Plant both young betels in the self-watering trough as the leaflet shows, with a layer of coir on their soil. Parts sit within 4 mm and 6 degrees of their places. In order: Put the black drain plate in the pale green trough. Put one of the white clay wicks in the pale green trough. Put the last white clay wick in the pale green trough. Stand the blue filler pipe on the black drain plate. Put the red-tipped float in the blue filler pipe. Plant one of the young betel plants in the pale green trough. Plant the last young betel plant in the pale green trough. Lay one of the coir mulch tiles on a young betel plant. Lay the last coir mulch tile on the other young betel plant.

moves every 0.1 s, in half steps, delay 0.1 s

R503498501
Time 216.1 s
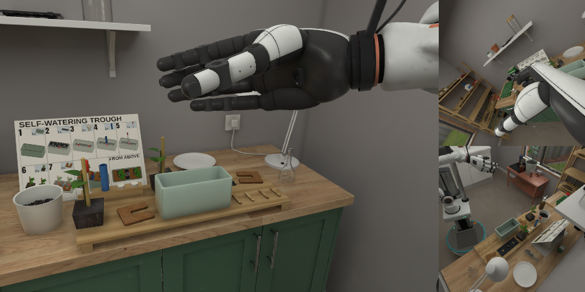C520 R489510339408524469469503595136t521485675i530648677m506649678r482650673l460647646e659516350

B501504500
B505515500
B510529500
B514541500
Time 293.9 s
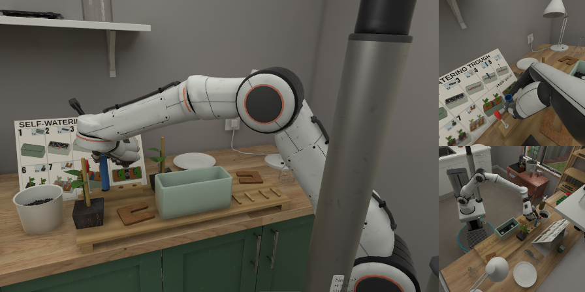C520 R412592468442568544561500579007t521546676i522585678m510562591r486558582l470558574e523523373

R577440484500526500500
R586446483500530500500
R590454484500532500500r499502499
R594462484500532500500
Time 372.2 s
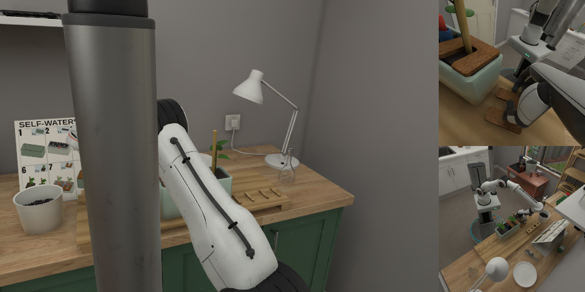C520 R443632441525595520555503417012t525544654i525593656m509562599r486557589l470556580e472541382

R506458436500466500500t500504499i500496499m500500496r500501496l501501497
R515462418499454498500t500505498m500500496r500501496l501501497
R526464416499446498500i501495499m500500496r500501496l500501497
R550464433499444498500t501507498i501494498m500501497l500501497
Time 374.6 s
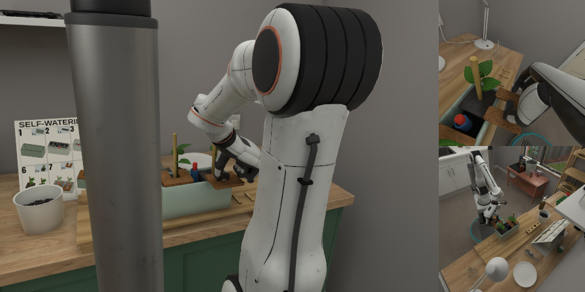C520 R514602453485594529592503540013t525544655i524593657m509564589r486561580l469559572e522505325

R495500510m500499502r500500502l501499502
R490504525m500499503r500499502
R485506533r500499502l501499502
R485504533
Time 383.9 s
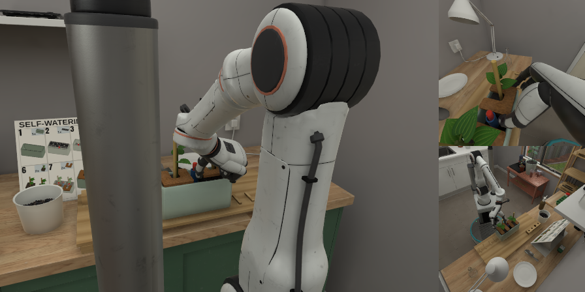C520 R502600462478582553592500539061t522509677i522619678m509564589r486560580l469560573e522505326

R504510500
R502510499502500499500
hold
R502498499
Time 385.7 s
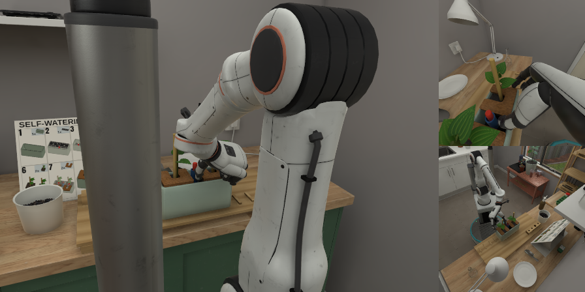C520 R502602462478580555592499538068t522505677i522625678m509564590r486560581l469560573e522504326

Rm500500509r500499504l501498506
R502492495m500499508r500500503l501498506
R506474487m500499506r500500503
R515460471
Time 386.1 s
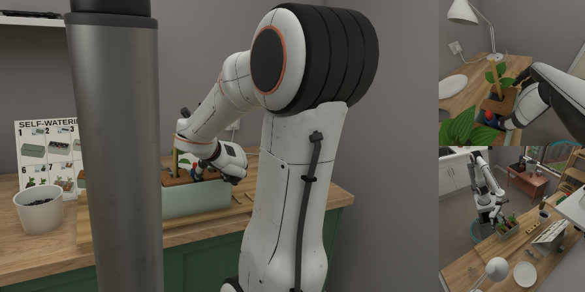C520 R502601462478580555592499538071t522504677i522629678m509562602r486557589l470556581e522505326

R525454446m500500501r500500503l500500501
R532456431l500500501
R532460426r500500502
R528468438
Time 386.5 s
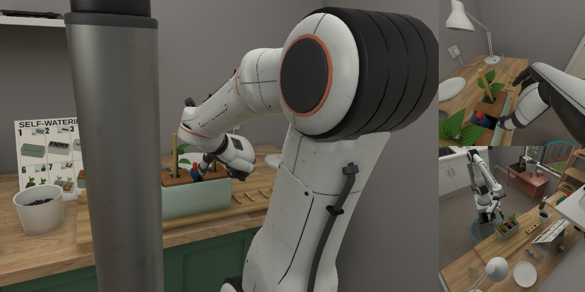C520 R506593453478580556592499538070t522504677i522629678m509562605r486557592l470555584e528507310

R519478459m500500501
R511490479
R504496492
hold
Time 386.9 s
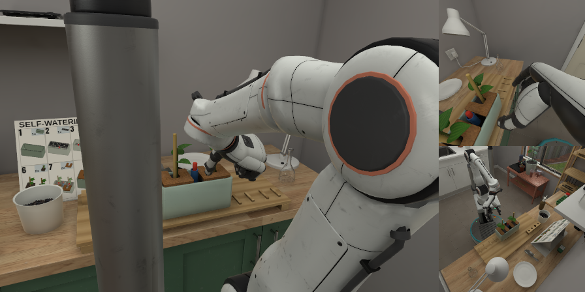C520 R511587441477580556592499538070t522504677i522629678m509562606r486557593l470555585e533511297

hold
hold
hold
hold
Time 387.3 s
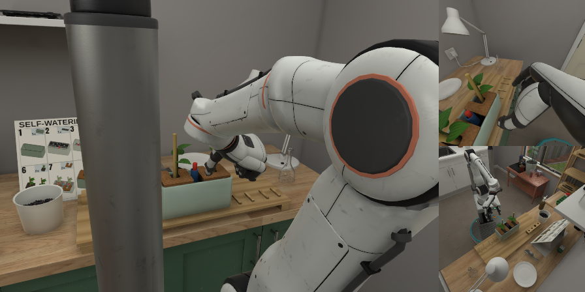C520 R511587441478580555592499538070t522504677i522629678m509562606r486557593l470555585e534511297

hold
hold
hold
hold
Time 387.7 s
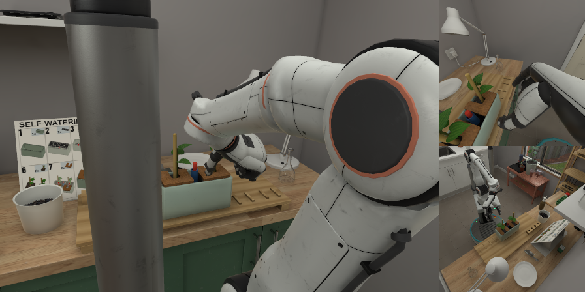C520 R511587441478580555592500538070t522504677i522629678m509562606r486557593l470555585e534511297

hold
hold
hold
hold
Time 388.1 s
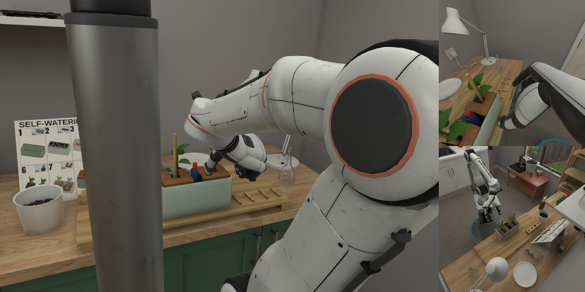C520 R511587441478580555592500538070t522504677i522629678m509562606r486557593l470555585e534511297

done
